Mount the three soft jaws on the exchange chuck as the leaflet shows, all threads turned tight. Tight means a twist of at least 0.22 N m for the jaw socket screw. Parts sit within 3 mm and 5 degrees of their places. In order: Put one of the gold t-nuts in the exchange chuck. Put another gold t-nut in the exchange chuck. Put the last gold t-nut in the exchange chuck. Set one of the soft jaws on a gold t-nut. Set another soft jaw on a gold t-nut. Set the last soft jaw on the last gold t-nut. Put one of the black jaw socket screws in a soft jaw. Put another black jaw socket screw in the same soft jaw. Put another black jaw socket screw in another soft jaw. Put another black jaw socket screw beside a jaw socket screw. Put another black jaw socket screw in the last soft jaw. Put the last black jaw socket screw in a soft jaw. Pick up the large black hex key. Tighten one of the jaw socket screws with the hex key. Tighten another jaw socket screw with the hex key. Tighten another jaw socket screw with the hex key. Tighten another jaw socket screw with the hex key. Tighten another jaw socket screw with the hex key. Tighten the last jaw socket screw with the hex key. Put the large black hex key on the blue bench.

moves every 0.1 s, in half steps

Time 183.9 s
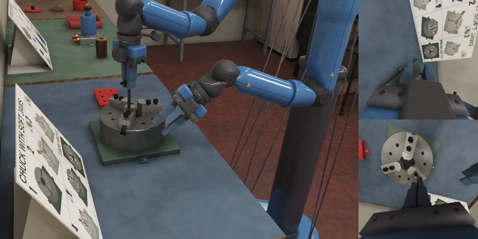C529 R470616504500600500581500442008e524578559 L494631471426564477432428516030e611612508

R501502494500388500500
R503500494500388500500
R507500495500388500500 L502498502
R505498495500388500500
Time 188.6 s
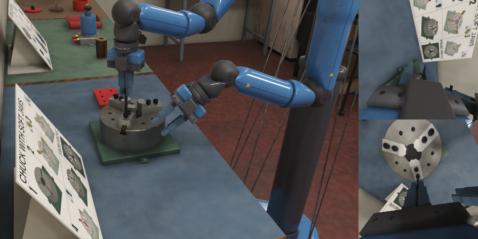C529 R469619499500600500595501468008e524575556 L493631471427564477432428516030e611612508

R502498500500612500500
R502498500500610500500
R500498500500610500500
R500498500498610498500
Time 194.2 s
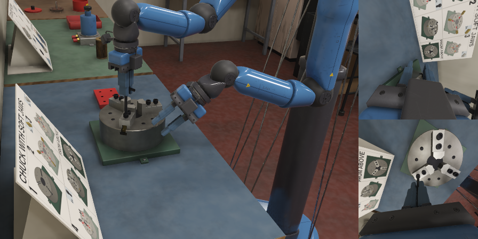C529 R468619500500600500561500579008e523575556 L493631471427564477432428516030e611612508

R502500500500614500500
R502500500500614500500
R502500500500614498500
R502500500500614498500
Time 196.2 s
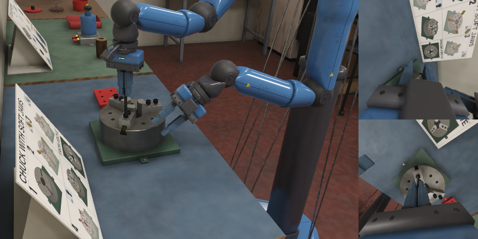C529 R468620499500600500406500533008e523574556 L493631471427564477432428516030e611612508

R500498500500566500500
R500494500500522500500
R500490500498504500500
R500486500498492500500
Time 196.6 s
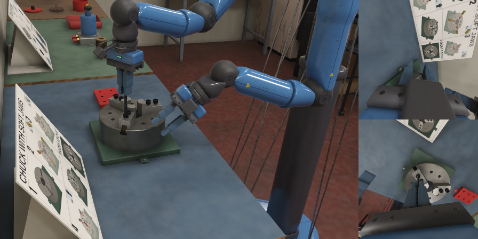C529 R468619499500600500414500550008e523574556 L493631471427564477432428516030e611612508

R502490500500452500500
R502496500500410500500
R502500500500390500500
R500500500500388500500
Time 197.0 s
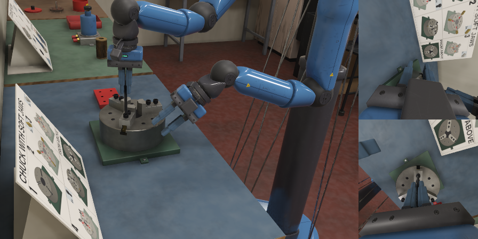C529 R468618499500600500401500485008e523574556 L493631471427564477432428516030e611612508

R500498500500388500500
R502498500500388500500
R502498500500388500500
R502500500500386500500
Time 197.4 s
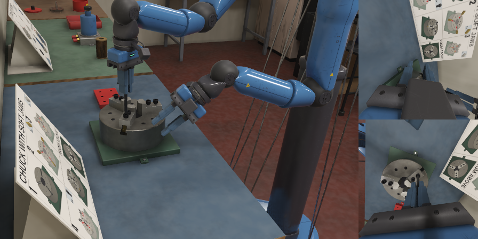C529 R468618499500600500438500421008e523574556 L493631471427564477432428516030e611612508

R502500500500386500500
R502500502500388500500
R502498502500388500500
R500498502502388500500
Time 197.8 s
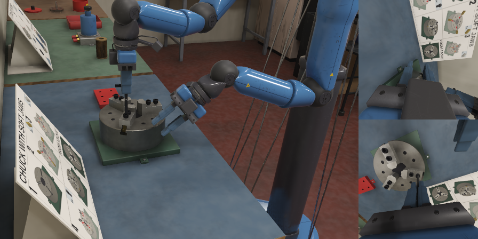C529 R469618499500600500530500405008e523574556 L493631471427564477432428516030e611612508

R500500502502388500500
R502500502500386500500
R500498502500386500500
R500498500500388500500
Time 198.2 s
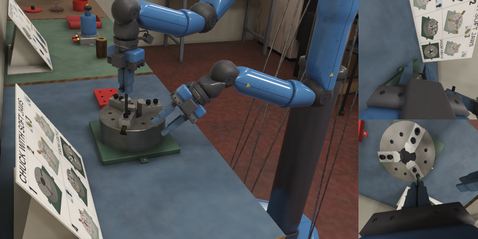C529 R469618499500600500592500462008e523574556 L493631471427564477432428516030e611612508

R500500500500388500500
R500500502500386500500
R500498502500386500500
R498498502500388500500
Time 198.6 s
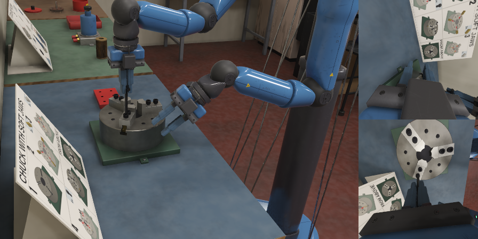C529 R469618500500600500593500536008e523574556 L493631471427564477432428516030e611612508

R498500500500388500500
R500500500500388500500
R500498500500388500500
R500498500500394500500
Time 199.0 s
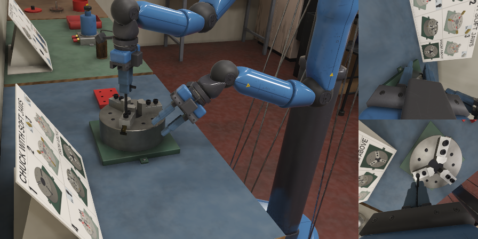C529 R468618500500600501524500597008e523574556 L493631471427564477432428516030e611612508

R500500500498426500500
R500502500498460500500
R500504500500484500500
R500504500
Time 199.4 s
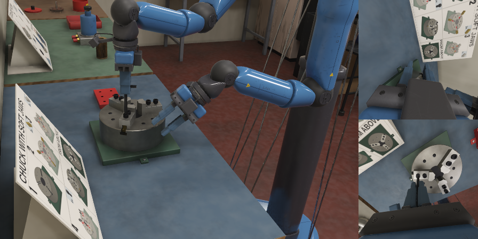C529 R468618500500600500497500600008e523574556 L493631471427564477432428516030e611612508

R500506500
R500506500500500500500
hold
hold
hold
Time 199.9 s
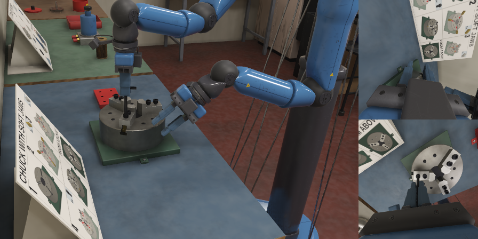C529 R468620500500600500496500600008e523574556 L493631471427564477432428516030e611612508

R502500500500546500500
R502500502500594500500
R502500502500608500500
R502500500500610500500
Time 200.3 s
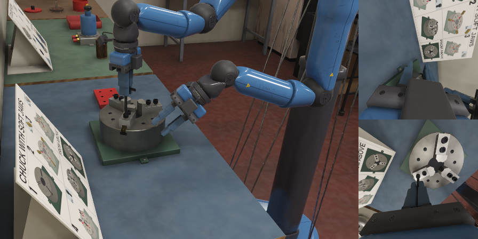C529 R468620500500600500541500591008e523575556 L493631471427564477432428516030e611612508

R502500500502610500500
R502500500502610500500
R502500500500610500500
R502500500500612500500
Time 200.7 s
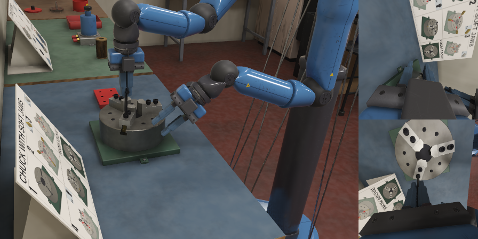C529 R469620499499600500598500520008e523575556 L493631471427564477432428516030e611612508

R502500500500612498500
R502500500500610498500
R502500500500610500500
R502500500500610500500
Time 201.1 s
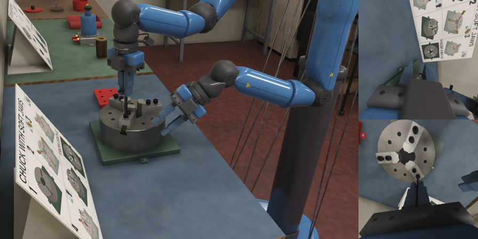C529 R469620499500600500580501440008e523574556 L493631471427564477432428516030e611612508

R502500500500610500500
R500500500498610498500
R500500500498610498500
R500500500500610500500
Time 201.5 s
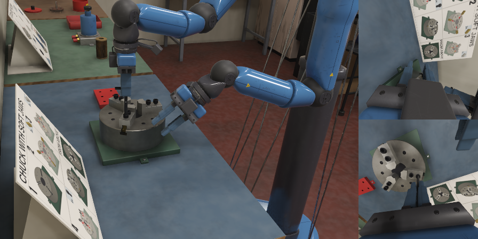C529 R468620499500600500508500400008e523574556 L493631471427564477432428516030e611612508

R500500500500612500500
R500500500500612500500
R500500500500610500500
R500500500500602500500
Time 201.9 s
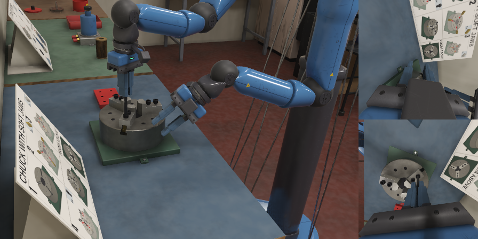C529 R468620499500600500430500428008e523574556 L493631471427564477432428516030e611612508

R500498500500564500500
R500494500
R500490500
R502486500498492500500
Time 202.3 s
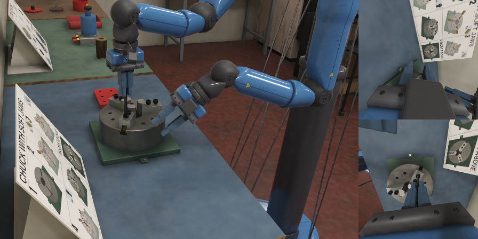C529 R468620499500600501413500451008e523574556 L493631471427564477432428516030e611612508

R502490500498454500500
R502496500500414500500
R500498500502396500500
R500500500500392500500
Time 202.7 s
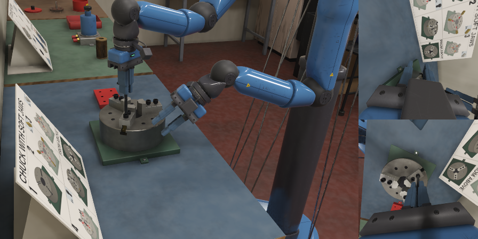C529 R468618499500600500452500412008e523574555 L493631471426564477432428516030e611612508

R502500502500392500500
R502500502500394500500
R502498502500394500500
R502498502500392500500
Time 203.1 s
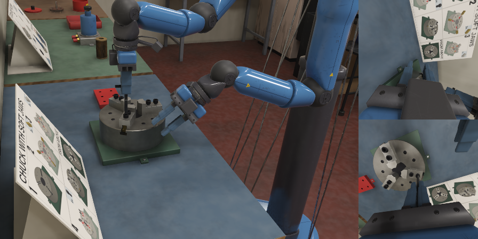C529 R469618499500600500521500402008e523574556 L493631471427564477432428516030e611612508

R500500502502392500500
R500500502502392500500
R500498500500392500500
R500498500500392500500
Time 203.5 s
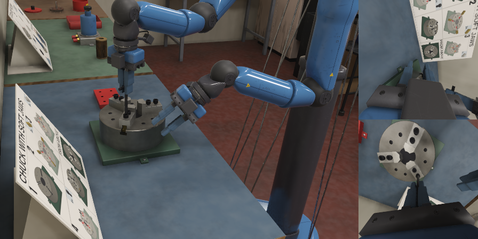C529 R469618499500600500591500459008e523574556 L493631471427564477432428516030e611612508

R500500502500392500500
R500500502500390500500
R500498502500392500500
R500498500500392500500
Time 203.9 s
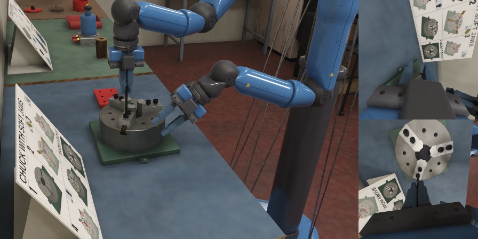C529 R469618500500600500595500530008e523574556 L493631471427564477432428516030e611612508

R498500500500392500500
R498500500500392500500
R500498500500392500500
R500498500498398500500
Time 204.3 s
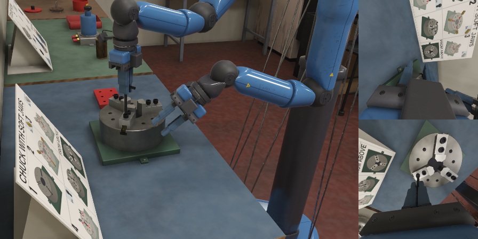C529 R468618500500600501532499595008e523574556 L493631471427564477432428516030e611612508

R500500500498428500500
R500502500500462500500
R500504500500484500500
R500504500
